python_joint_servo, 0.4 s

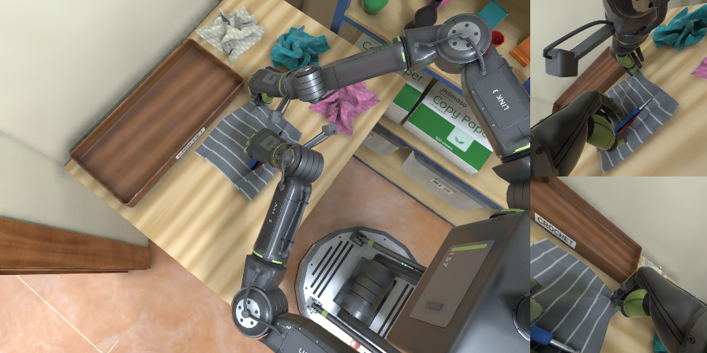R joints 96 33 -118 81 -121 41 -109, 641 -176 40, 7 6 -100, 100 0 7, 0, tips 15 42 125, 22 49 125, 5 48 126, -13 47 122, -28 49 109. L joints 66 7 -69 89 32 -87 59, 530 -67 66, 0 1 -100, -98 20 0, 24, tips 15 -27 124, 21 -66 125, 4 -66 125, -13 -67 121, -28 -69 109. Torso joints 380. Base. Camera 375 176 933, 14 -21 -97, -81 -59 1
right.servo_j([1.680, 0.581, -2.052, 1.419, -2.120, 0.721, -1.902])
right.gripper.move(0.000)
right.move_thumb(0.015, 0.042, 0.125)
right.move_index(0.022, 0.049, 0.125)
right.move_middle(0.005, 0.048, 0.126)
right.move_ring(-0.013, 0.047, 0.122)
right.move_little(-0.028, 0.049, 0.109)
left.servo_j([1.145, 0.117, -1.211, 1.551, 0.553, -1.520, 1.026])
left.gripper.move(0.024)
left.move_thumb(0.015, -0.027, 0.124)
left.move_index(0.021, -0.066, 0.125)
left.move_middle(0.004, -0.066, 0.125)
left.move_ring(-0.013, -0.067, 0.121)
left.move_little(-0.028, -0.069, 0.109)
torso.move(0.380)
base.move(0.000, 0.000, 0.000)

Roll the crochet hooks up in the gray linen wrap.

right.move_thumb(0.016, 0.059, 0.119)
right.move_index(0.020, 0.040, 0.121)
right.move_middle(0.005, 0.042, 0.123)
right.move_little(-0.027, 0.049, 0.109)
left.servo_j([1.095, 0.117, -1.269, 1.615, 0.377, -1.535, 1.174])
left.move_middle(0.004, -0.065, 0.125)
left.move_little(-0.028, -0.068, 0.109)
